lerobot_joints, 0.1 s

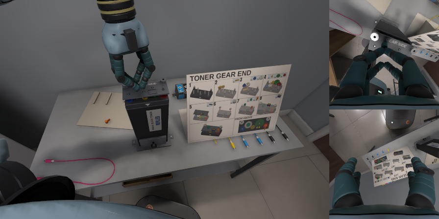R joints 158 49 -116 94 -45 115 135, 362 -250 496, 0 0 -100, 0 100 0, 112, tips 19 -66 131, 19 66 131, -19 66 131, -19 -66 131. L joints 129 50 -99 112 -51 98 18, 365 153 361, -10 -10 -99, 70 -71 0, 0, tips 18 7 132, 19 -7 132, -19 -7 131, -19 7 131. Torso joints 622. Base. Camera 125 19 594, 59 15 -79, 25 -97 0
{"right_j1.pos": 158.0, "right_j2.pos": 48.6, "right_j3.pos": -115.8, "right_j4.pos": 93.8, "right_j5.pos": -45.1, "right_j6.pos": 114.8, "right_j7.pos": 135.1, "right_grip.pos": 100, "right_thumb_x.pos": 18.6, "right_thumb_y.pos": -65.9, "right_thumb_z.pos": 131.2, "right_index_x.pos": 18.6, "right_index_y.pos": 65.7, "right_index_z.pos": 131.2, "right_middle_x.pos": -18.6, "right_middle_y.pos": 65.7, "right_middle_z.pos": 131.2, "right_ring_x.pos": -18.6, "right_ring_y.pos": -65.7, "right_ring_z.pos": 131.2, "left_j1.pos": 129.4, "left_j2.pos": 49.8, "left_j3.pos": -99.2, "left_j4.pos": 111.8, "left_j5.pos": -51.2, "left_j6.pos": 97.6, "left_j7.pos": 18.4, "left_grip.pos": 0, "left_thumb_x.pos": 18.4, "left_thumb_y.pos": 6.7, "left_thumb_z.pos": 131.7, "left_index_x.pos": 18.6, "left_index_y.pos": -6.7, "left_index_z.pos": 132.3, "left_middle_x.pos": -18.6, "left_middle_y.pos": -7.2, "left_middle_z.pos": 131.4, "left_ring_x.pos": -18.6, "left_ring_y.pos": 6.9, "left_ring_z.pos": 131.3, "t1.pos": 621.5, "forward.pos": 0.0, "left.pos": 0.0, "turn_left.pos": 0.0}

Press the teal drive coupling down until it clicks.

{"right_j1.pos": 157.9, "right_j2.pos": 48.6, "right_j3.pos": -115.8, "right_j4.pos": 93.8, "right_j5.pos": -45.1, "right_j6.pos": 114.8, "right_j7.pos": 135.1, "right_grip.pos": 100, "right_thumb_x.pos": 18.6, "right_thumb_y.pos": -65.8, "right_thumb_z.pos": 131.2, "right_index_x.pos": 18.6, "right_index_y.pos": 65.7, "right_index_z.pos": 131.2, "right_middle_x.pos": -18.6, "right_middle_y.pos": 65.7, "right_middle_z.pos": 131.2, "right_ring_x.pos": -18.6, "right_ring_y.pos": -65.7, "right_ring_z.pos": 131.2, "left_j1.pos": 129.0, "left_j2.pos": 50.0, "left_j3.pos": -99.4, "left_j4.pos": 112.3, "left_j5.pos": -51.6, "left_j6.pos": 97.2, "left_j7.pos": 18.5, "left_grip.pos": 0, "left_thumb_x.pos": 18.4, "left_thumb_y.pos": 1.9, "left_thumb_z.pos": 129.6, "left_index_x.pos": 18.6, "left_index_y.pos": 1.3, "left_index_z.pos": 129.3, "left_middle_x.pos": -18.6, "left_middle_y.pos": -1.8, "left_middle_z.pos": 129.3, "left_ring_x.pos": -18.6, "left_ring_y.pos": 1.5, "left_ring_z.pos": 129.3, "t1.pos": 621.5, "forward.pos": 0.2, "left.pos": 0.0, "turn_left.pos": 0.0}
